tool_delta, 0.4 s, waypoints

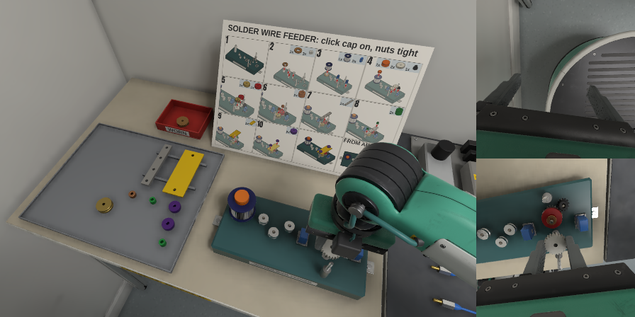R 148 483 167, 0 100 0, 95 0 -32, 34. L -438 1002 20, 4 99 15, 91 2 -41, 110. Camera 1434, -3 80 60, 100 3 0

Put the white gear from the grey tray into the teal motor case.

R500500510500500500466 L500500500500500500500
